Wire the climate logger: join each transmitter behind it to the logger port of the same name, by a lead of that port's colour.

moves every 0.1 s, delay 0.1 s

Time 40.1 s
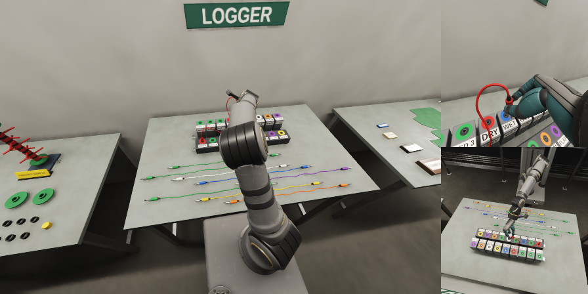C550 R522613420461581543565491575002t513528605i514549607m506537553e512557304

R481527528505508516500t502516495m500501499
R484535523503505510500i503483494
R489534515
R495528508t501512496i502487496
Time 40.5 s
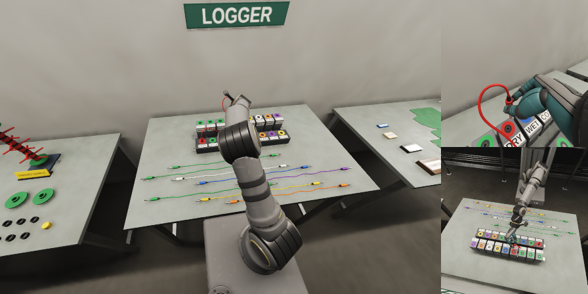C550 R516621429452572551572500569003t513528605i513549607m506538553e511563311

R498517503t501508498i502490497
Rm500499501
Rt501509497
Rm500499502
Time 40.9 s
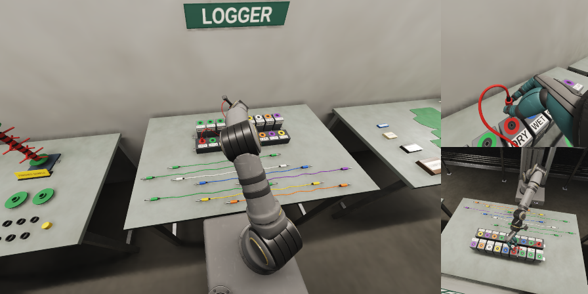C550 R515626430452571551573500569003t513528605i514549607m506538553e512566315

hold
hold
R501506499
R501513497
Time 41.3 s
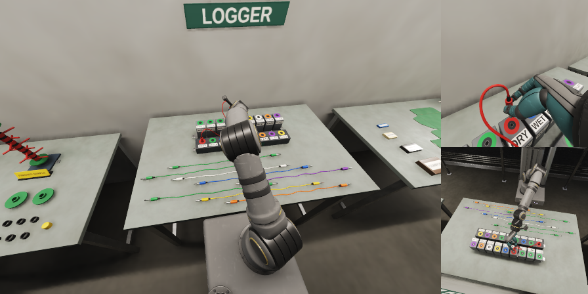C550 R515626430452571551573500569003t513528605i514549607m506537555e512566315

R501517497
R501516498
R501514499
R501511500
